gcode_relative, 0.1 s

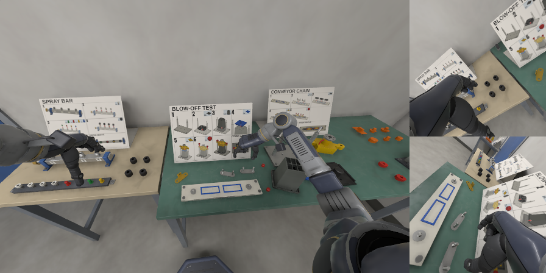R 514 -243 91, 0 1 -100, 24 97 1, 47, tips 15 4 124, 15 89 125, 6 44 74, -10 40 66, -22 39 60. L 394 298 278, 0 0 -100, -100 0 0, 96, tips 15 12 123, 21 -106 124, 4 -106 125, -13 -107 122, -28 -104 102. Base. Camera 116 -9 607, 73 -8 -67, -11 -99 0

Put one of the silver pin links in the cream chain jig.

T1 G91 G1 X-3.6 Y-4.9 Z-7.8 A-0.4 B0.1 C2.2 S46.9
